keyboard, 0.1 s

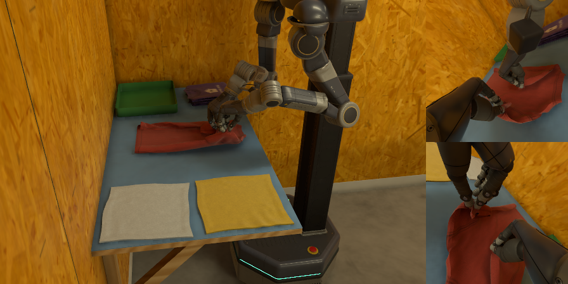R 20 716 1349, -3 100 -1, -88 -3 -48, 0, tips 13 45 123, 21 45 124, 1 50 126, -13 48 122, -27 49 109. L 48 658 1248, -23 96 15, 82 27 -50, 0, tips 17 -38 126, 20 -52 126, 8 -50 127, -13 -47 122, -27 -49 110. Base. Camera 1564, 0 50 87, 100 1 0

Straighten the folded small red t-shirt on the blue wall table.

R> d1 f1 s2 e1
